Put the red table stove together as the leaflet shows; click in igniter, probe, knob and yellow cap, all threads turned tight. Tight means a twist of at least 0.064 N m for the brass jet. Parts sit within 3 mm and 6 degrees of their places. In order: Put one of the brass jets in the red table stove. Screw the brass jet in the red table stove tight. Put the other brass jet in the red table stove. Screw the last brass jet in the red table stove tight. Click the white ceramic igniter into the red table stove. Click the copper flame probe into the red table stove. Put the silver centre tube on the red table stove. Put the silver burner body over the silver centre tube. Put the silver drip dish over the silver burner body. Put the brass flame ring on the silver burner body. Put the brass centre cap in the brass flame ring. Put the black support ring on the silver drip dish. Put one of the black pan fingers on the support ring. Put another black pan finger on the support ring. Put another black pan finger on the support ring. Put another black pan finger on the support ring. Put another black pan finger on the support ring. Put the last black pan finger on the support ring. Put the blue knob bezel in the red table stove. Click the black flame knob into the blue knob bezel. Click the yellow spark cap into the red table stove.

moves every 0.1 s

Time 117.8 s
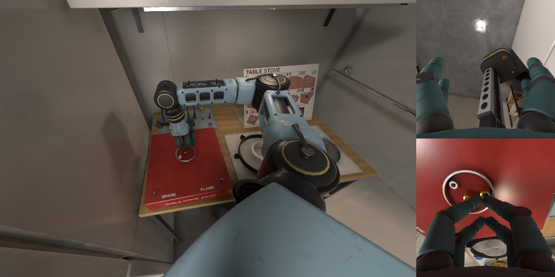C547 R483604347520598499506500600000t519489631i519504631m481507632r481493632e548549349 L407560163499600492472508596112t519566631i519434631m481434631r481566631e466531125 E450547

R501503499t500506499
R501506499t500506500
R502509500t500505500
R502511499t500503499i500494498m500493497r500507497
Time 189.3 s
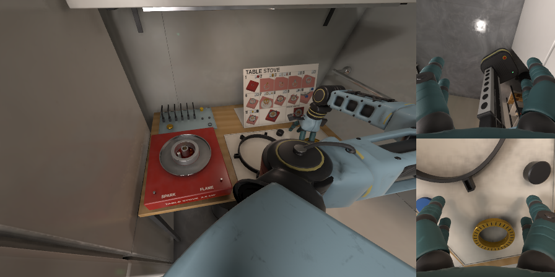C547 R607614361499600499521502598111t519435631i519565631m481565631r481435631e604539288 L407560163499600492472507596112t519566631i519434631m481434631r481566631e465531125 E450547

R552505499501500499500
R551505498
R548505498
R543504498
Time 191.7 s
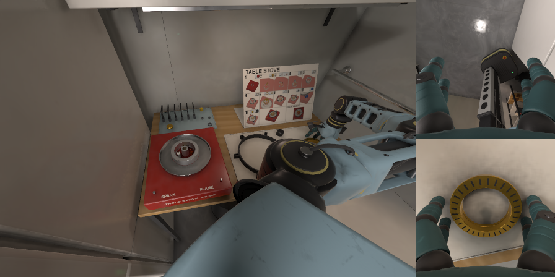C547 R631625360500600499521501598111t519435631i519565631m481565631r481435631e603546293 L407560163499600492472507596112t519566631i519434631m481434631r481566631e465531125 E450547

R499503500
Rt500506500i500494500m500494500r500506500
Rt500512500i500488500m500488500r500512500
Rt500512500r500512500
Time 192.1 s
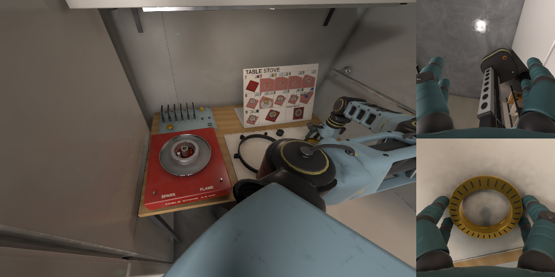C547 R631625360500600500521500598099t519443631i519558632m481558632r481442631e603547293 L407560163499600492472507596112t519566631i519434631m481434631r481566631e465531125 E450547

Rt500511500i500489500m500489500r500511500
Rt500502501i500497501m500497501r500504501
Rt500508502i500486503m500486503r500514503
Rt500515502i500475503m500475503r500524503
Rt500518502i500471502m500471502r500528502
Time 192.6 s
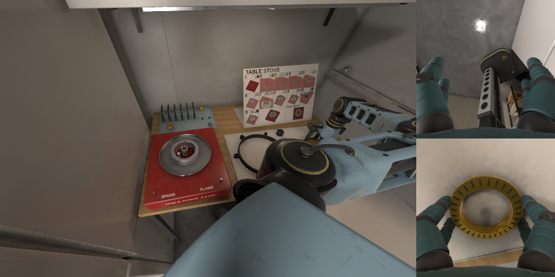C547 R631625360500600499521501598094t519446632i519556631m481556632r481445631e603547293 L407560163499600492472507596112t519566631i519434631m481434631r481566631e465531125 E450547

Rt500517501r500528501
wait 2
R494486500
R485473501
R463468501
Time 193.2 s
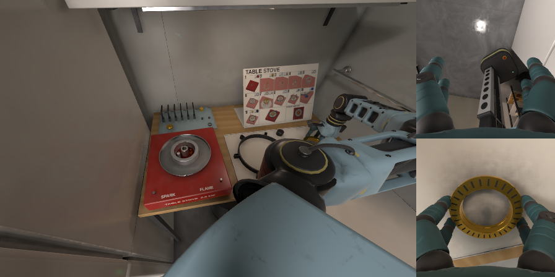C547 R628621360500600500521500598093t519446632i519556632m481555632r481445632e603545292 L407560163499600492472507596112t519566631i519434631m481434631r481566631e465531125 E450547

R442470501
R424476501
R415480502
R411482502500499501500e499489498
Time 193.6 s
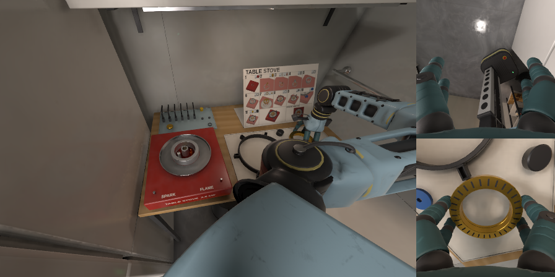C547 R607614362501600500521500598093t519446632i519556632m481555632r481445632e604538288 L407560163499600492472507596112t519566631i519434631m481434631r481566631e465531125 E450547

R409483501
R409484500500499501500
R409484498
R409484496500499501500
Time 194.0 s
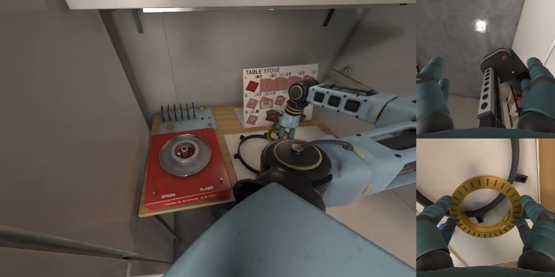C547 R579609362501600500520500598092t519446631i519555632m481555632r481446632e603536291 L407561163499600492472508596112t519566631i519434631m481434631r481566631e465531125 E450547

R409483494
R409483491500499501500e492504534
R410484489499499501500
R410484486
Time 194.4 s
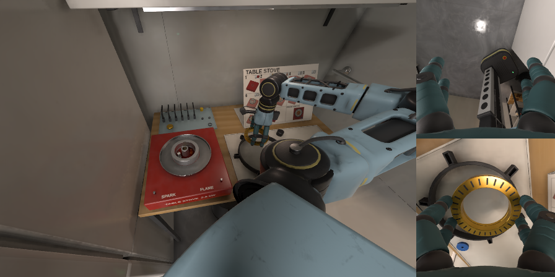C547 R552604360501600500519500598092t519446631i519555632m481555632r481446632e601536301 L407560163499600492472507596112t519566631i519434631m481434631r481566631e466531125 E450547

R411483484500498501500
R411483481
R412483479
R412484476
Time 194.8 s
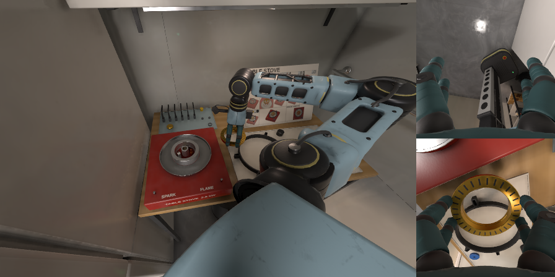C547 R525599355501600500517500598092t519446631i519555632m481555632r481446632e594539317 L407560163499600492472507596112t519566631i519434631m481434631r481566631e466531125 E450547

R413484474499499501500
R413483473
R414483473
R417485473500499501500e423525549
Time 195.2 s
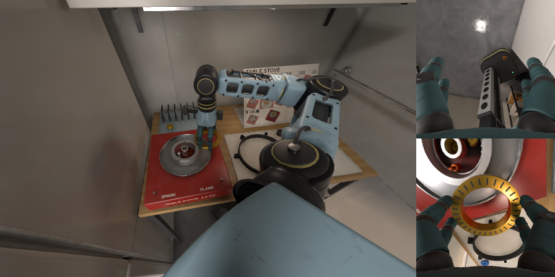C547 R502595348501600499517500599092t519446631i519555632m481555632r481446632e576546337 L407560163499600492472508596112t519566631i519434631m481434631r481566631e466531125 E450547

R423488475e423519538
R440501480
R460512486
R479515492
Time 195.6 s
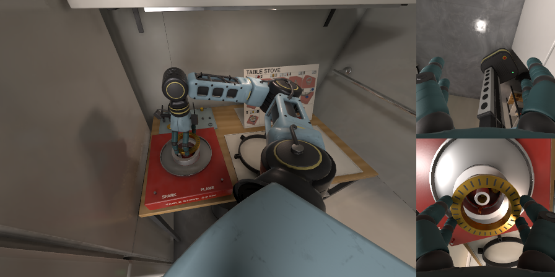C547 R480595341501600499516500599092t519446631i519555632m481555632r481446632e556552347 L407561163499600492472508596112t519566631i519434631m481434631r481566631e466531125 E450547

hold
hold
hold
hold
hold
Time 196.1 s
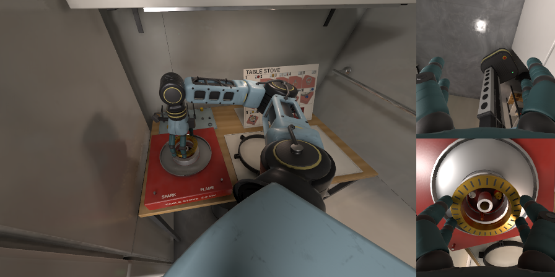C547 R479597341500600500516500599092t519446631i519555632m481555632r481446632e554553347 L407561163499600492472508596112t519566631i519434631m481434631r481566631e466531125 E450547

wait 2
R502499499
R503499499
Rt499517501i501473501m501472501r501526501
hold
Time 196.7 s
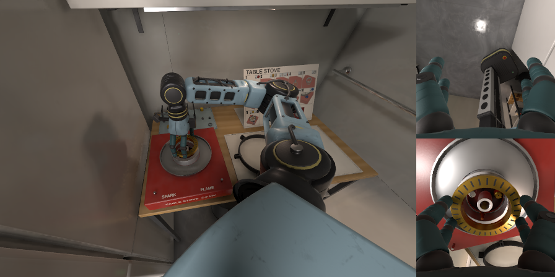C547 R479597341500600500516500599092t519446631i519555632m481555632r481446632e554553347 L407561163499600492472508596112t519566631i519434631m481434631r481566631e466531125 E450547

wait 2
R501496498
R500493498501500500500
hold
R500495498
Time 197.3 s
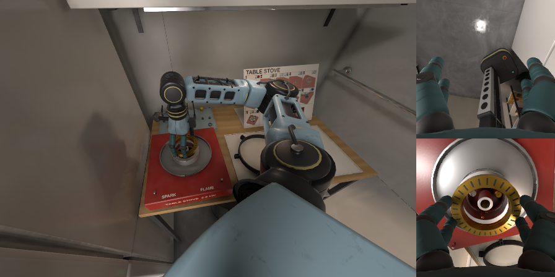C547 R479596340500600500516500599092t519446631i519555632m481555632r481446632e554553347 L407561163499600492472508596112t519566631i519434631m481434631r481566631e466531125 E450547

hold
Ri501473501m501472501r501526501
Ri501473501m501472501r501526501
Ri501473501m501472501r501526501
R501500500i501473501m501472501r501526501
R502504499i501473501m501472501r501526501
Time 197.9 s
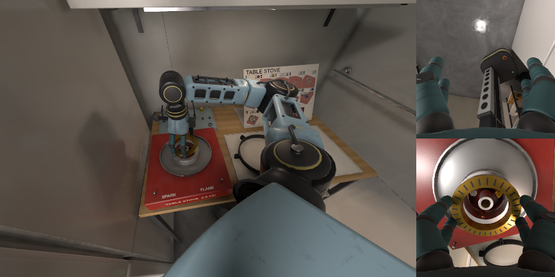C547 R479595340500600500516500599092t519446631i519555632m481555632r481446632e554553347 L407561163499600492472508596112t519566631i519434631m481434631r481566631e466531125 E450547

R502509499i501473501m501472501r501526501
R502511499i501473501m501472501r501526501
R502511499i501473501m501472501r501526501
R501509499i501473501m501472501r501526501
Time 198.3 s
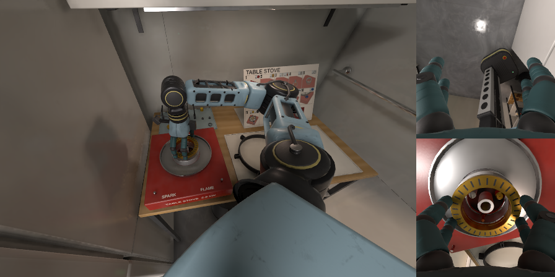C547 R480599340500600500516500599092t519446631i519555632m481555632r481446632e555554347 L407561163499600492472508596112t519566631i519434631m481434631r481566631e466531125 E450547

R501508499i501473501m501472501r501526501
R501507499i501473501m501472501r501526501
R501506499i501473501m501472501r501526501
R501504499i501473501m501472501r501526501
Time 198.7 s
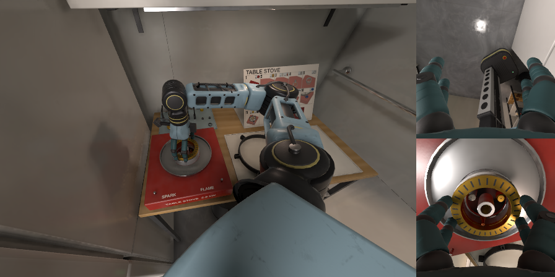C547 R480602340500600500516500599092t519446631i519555632m481555632r481446632e555554347 L407561163499600492472508596112t519566631i519434631m481434631r481566631e466531125 E450547

Ri501473501m501472501r501526501
Ri502473501m502472501r502526501
Ri502473501m502472501r502526501
Ri502473501m502472501r502526501
Ri502473501m502472501r502526501
R501500500t499513502i501479502m501479502r501520502
Rt500504501i500493501m500493501r500507501
Rt500499500i500501500m500501500r500499500
Rt500497500i500503500m500503500r500497500
Rt500495500i500505500m500505500r500495500
Rt500493500i500506500m500506500r500494500
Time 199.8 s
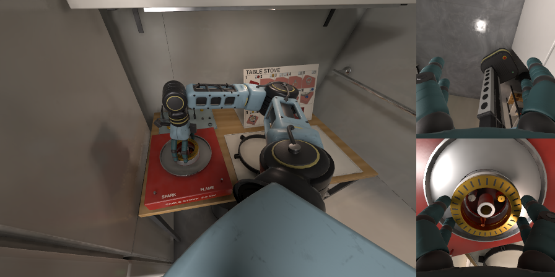C547 R480602340500600500516500599099t519443631i519558632m481558632r481442632e555555347 L407561163499600492472508596112t519566631i519434631m481434631r481566631e466531125 E450547

Ri500504500m500504500r500496500
Rt500498500
hold
hold
R501486499
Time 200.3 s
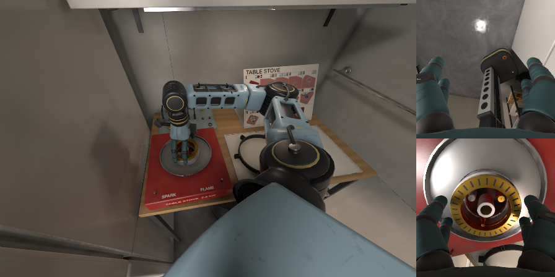C547 R480602340500600500516500599108t519438631i519562632m481562632r481438632e555555347 L407561163499600492472508596112t519566631i519434631m481434631r481566631e466531125 E450547

R500471500500499499500
R498460505500494498500
R494458511500487497500t500505500i500495500m500495500r500505500
R489470523500480495500t500511500i500489500m500489500r500511500
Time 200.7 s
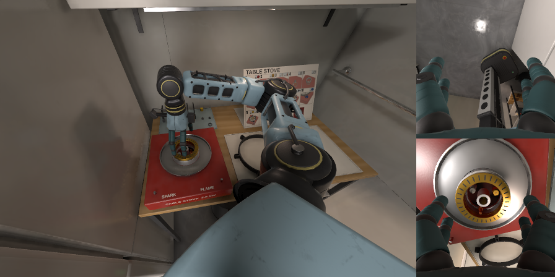C547 R479591342502600500509499600103t519441632i519560632m481560632r481440632e552553348 L407561163499600492472507596112t519566631i519434631m481434631r481566631e466531125 E450547

R483485533500475494500t500511499
R480502540501470493500t500510499i500490499m500490499r500510499
R479512543501467492500t500511499i500490499m500490499r500510499e469502503
R479518543503464492500t500512500i500490499m500490499r500510499e469502502
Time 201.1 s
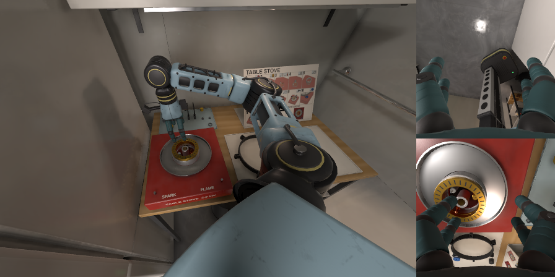C547 R473591354509600502477500597076t519455631i519548631m481548631r481453631e543553349 L407561163499600492472508596112t519566631i519434631m481434631r481566631e466531125 E450547

R479520543504462492500t500513501i500489500m500489500r500512500e469501501
R479521542505461492500t500512500i500488500m500488500r500512500e470502500
R479521542506460492500t500505500i500488500m500488500r500511500e472502499
R479521543507459492500t500504500i500495500m500495500r500505500e475502498
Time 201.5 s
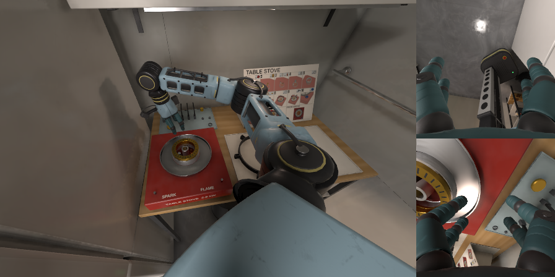C547 R466597367516598511440501580052t519467631i519535631m481535631r481465631e534553349 L407561163499600492472507596112t519566631i519434631m481434631r481566631e466531125 E450547

R479521543508458493500i500495500m500495500r500505500e476500498
R480521543509459494500t500504500i500496500m500496500r500504500
R480521543509460495500t500509498i500487498m500487498r500513498
R480521543509461496500t500503499i500495499m500495499r500505499
